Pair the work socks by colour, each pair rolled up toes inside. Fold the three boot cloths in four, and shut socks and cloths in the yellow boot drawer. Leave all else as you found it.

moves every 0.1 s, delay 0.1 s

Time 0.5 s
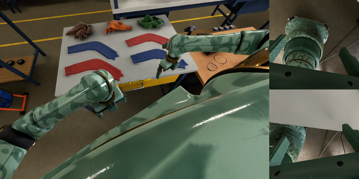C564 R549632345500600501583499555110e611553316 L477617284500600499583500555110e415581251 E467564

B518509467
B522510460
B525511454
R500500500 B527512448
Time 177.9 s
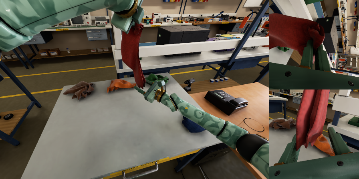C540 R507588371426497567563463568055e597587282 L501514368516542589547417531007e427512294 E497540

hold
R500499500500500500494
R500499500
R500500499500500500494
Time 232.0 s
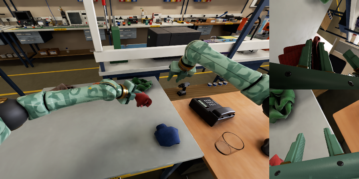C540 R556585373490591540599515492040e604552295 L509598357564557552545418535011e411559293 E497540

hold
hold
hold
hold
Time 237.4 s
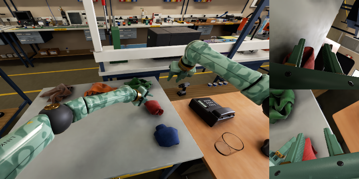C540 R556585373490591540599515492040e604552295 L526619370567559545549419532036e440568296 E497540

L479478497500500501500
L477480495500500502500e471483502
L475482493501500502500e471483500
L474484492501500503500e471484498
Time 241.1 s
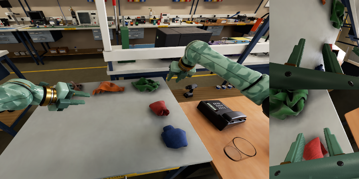C540 R556585373490591540599515493040e602552297 L445586334553564555562426527036e367543247 E497540

B498509520
hold
hold
hold
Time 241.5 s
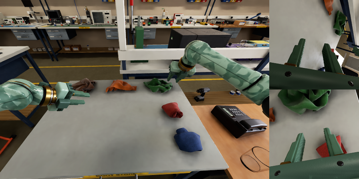C540 R556585373490591541599514492040e604552295 L445585334553564555562426527036e368543250 E497540

hold
hold
hold
hold
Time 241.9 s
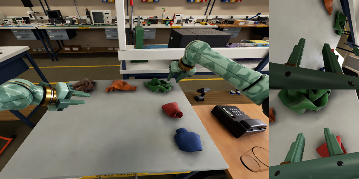C540 R556585373490591541599515492040e604552295 L445585334553564555562426527036e368543250 E497540

hold
hold
R500505500e500506501 L500504500e500511500
R500514500e501515503 L500513500e499527501
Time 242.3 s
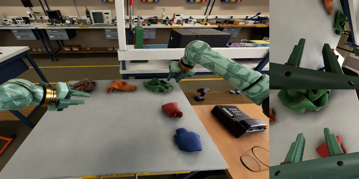C540 R556585373490591541599515492040e604552295 L445586334553564555562426527036e368544250 E497540

R500522500499500500500e503523504 L500522501499500500500e499538501
R500522501e504524504 L500523501e499538501
R500519500e504522504 L501519499e499535500
R500511498501500500500e505516504 L500511498501500500500e499528500
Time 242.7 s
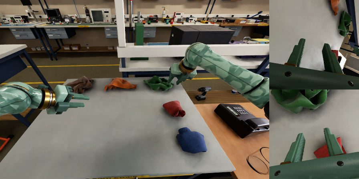C540 R556586369490591540599515492040e606553292 L445587330553565554562426528036e368551246 E497540

R500502498 Le500518499
L500499499
hold
hold
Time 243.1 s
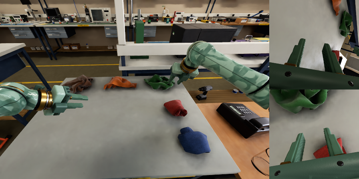C540 R556584368490591541599515492040e607553292 L445585329553565555562426527036e368553245 E497540

hold
R499502507500500499503
R497504513500500498500
R495508520501500496500
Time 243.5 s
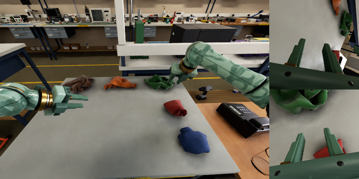C540 R555586371491591540599513492043e604553294 L445585329553565555562426527036e368553245 E497540

R495512525501500495500
R495515526501500495500
R496517525501501495500
R497520521502501494500
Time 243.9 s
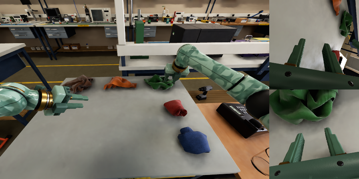C540 R554591380497591541599507492043e596554298 L445585329553565555562426527036e368553244 E497540

R499523518502500494500
R500526515501500496500
R500526511
R501521506
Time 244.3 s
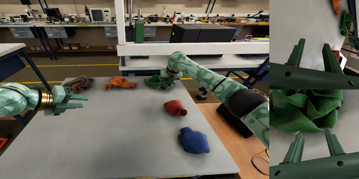C540 R553602388503591541600500492043e586557301 L445585329553565555562426527036e368553244 E497540

R501515503
R501508501
R500503500501500500497
hold
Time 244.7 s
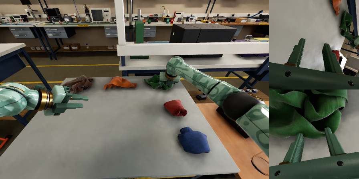C540 R553608389503591542600500492040e584560301 L445585329553565555562426527036e368553244 E497540

hold
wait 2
R500500500
R500502501500500500503
R500504501
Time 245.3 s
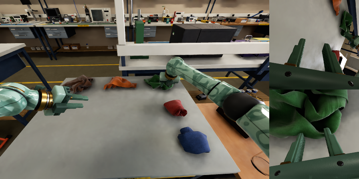C540 R553608390503591542600500492042e583560302 L445585329553565555562426527036e368553245 E497540

R499505502
R499505502500500500497
R500505502
R501505501
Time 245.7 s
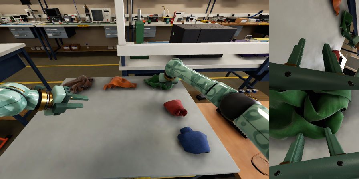C540 R553611391504591542600500492040e581560302 L445585329553565555562426527036e368553244 E497540

R500504502
R499504502
R500504502
R500505502
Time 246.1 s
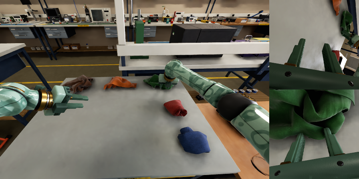C540 R553613392503591542600500492040e580561302 L445585329553565555562426527036e368553244 E497540

R500505502501500500503
R500504502501500500503
R501504501
R500504502500500500497
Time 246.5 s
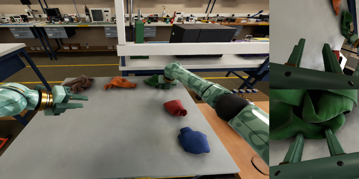C540 R553615393504591542600500492043e578562302 L445585329553565555562426527036e368553245 E497540

R500503501
R500499499500500500490
R501499498500500500505
R500500499500500501510
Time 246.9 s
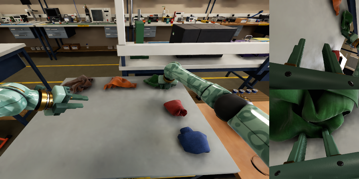C540 R553615393504591542600500492045e578562302 L445585329553565555562426527036e368553244 E497540

hold
R500500500500500500500
R500500500
hold
